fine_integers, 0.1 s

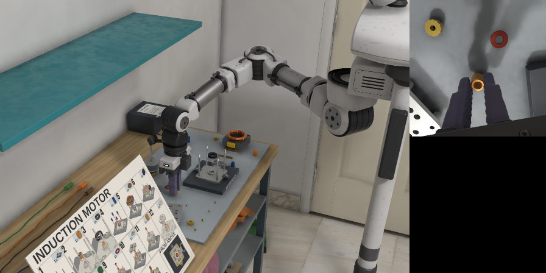R 683 143 858, 0 1 -100, -1 -100 -1, 15. Base. Camera 102 1380 1733, 33 -83 -46, -93 -38 2
68348,14346,85838,-31310,161,-8,1500,0,0,0

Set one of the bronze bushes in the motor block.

67590,14042,87244,-31302,152,-12,1085,-16,8,-1
